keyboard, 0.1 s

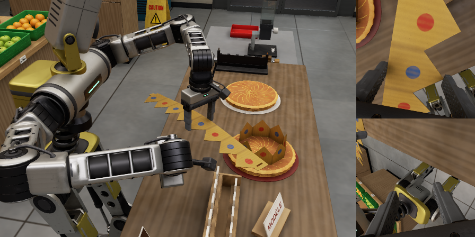R -37 604 674, -14 71 69, 14 70 -70, 50. L 62 650 929, 0 100 0, -80 0 -60, 79. Base. Camera 892, 0 57 82, 100 1 0

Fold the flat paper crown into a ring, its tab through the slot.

R> d3 f1 w10 i4 e1 j1 L> d6 r4 s5 q4 x8
